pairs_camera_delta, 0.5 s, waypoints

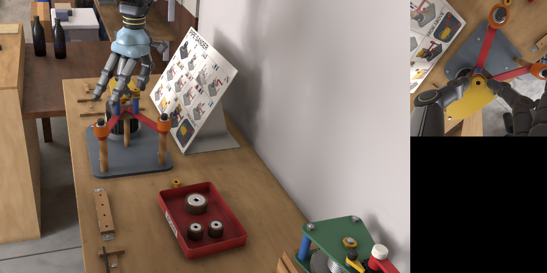R -200 -140 1249, -7 86 51, -51 41 -76, 33, tips 0 -29 176, 30 125 157, 0 27 178, -30 122 159. Camera 1572, 7 -86 -51

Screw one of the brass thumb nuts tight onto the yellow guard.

position x=+0 y=+1 z=+1 rotation rx=-0.2 ry=+2.1 rz=+1.3 grip=-25 thumb thumb_x=+0 thumb_y=+7 thumb_z=+0 index index_x=+0 index_y=+0 index_z=+0 middle middle_x=+0 middle_y=-9 middle_z=+0 ring ring_x=+0 ring_y=+3 ring_z=-2
